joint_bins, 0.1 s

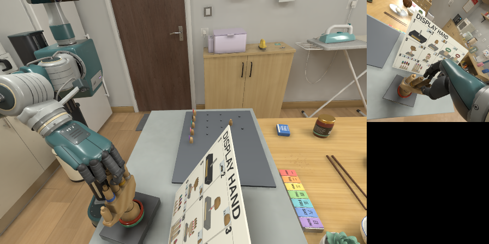R joints 86 121 -75 115 81 -63 25, 321 -556 206, 4 -2 -100, 89 -46 5, 23, tips 15 27 124, 24 66 126, 6 66 125, -10 40 65, -22 39 60. Torso joints 645. Base. Camera 498 -838 513, -1 83 -55, 100 -5 -9

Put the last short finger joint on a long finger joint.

127 126 137 126 131 120 127 71 128 128 128 128 128 128 128 128 128 128 128 128 128 128 128 128 128 128 128
